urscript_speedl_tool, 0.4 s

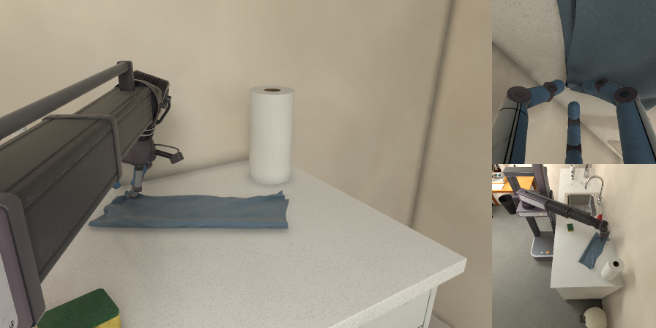R -269 382 817, -32 92 23, -50 4 -87, 30, tips 0 -23 147, 20 11 147, -20 11 147. Camera 1330, 0 37 93, 100 -1 0

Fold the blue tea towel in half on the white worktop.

speedl(in_tool([0.005, 0.004, 0.027, -0.25, 0.47, 0.04]), a=5)
rq_move(202)
set_thumb([0.000, 0.000, 0.000])
set_index([0.000, 0.000, 0.000])
set_middle([0.000, 0.000, 0.000])
